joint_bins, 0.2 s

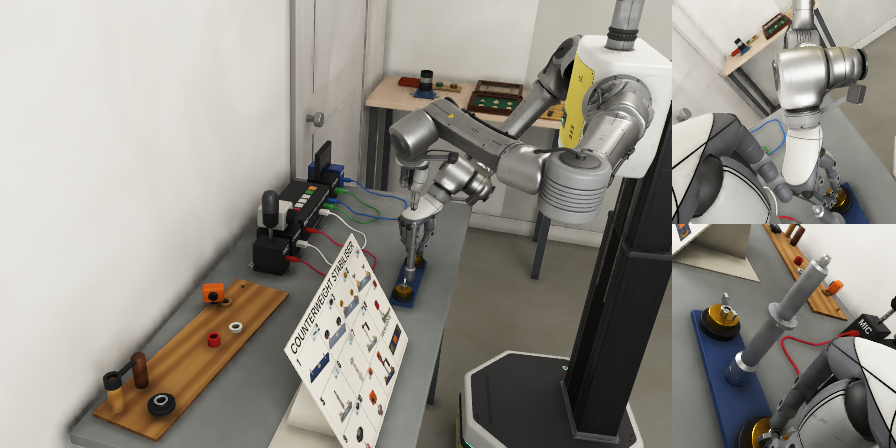R joints 34 5 -69 103 5 -82 52, 477 163 870, 0 1 -100, 84 55 1, 2, tips 16 36 134, 20 60 135, 7 48 68, -11 47 61. L joints 43 80 -39 125 114 -64 -44, 490 266 1066, 0 -4 -100, 3 100 -4, 9, tips 16 -32 134, 17 -67 135, 7 -47 80, -11 -43 71. Torso joints 805. Base. Camera 497 1581 1703, 12 -87 -48, -99 -15 3

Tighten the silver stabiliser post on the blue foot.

128 128 128 128 128 128 128 0 128 128 128 128 128 128 128 128 128 128 128 128 135 115 126 121 133 109 108 28 128 128 128 128 128 128 128 128 128 128 128 128 128 128 128 128
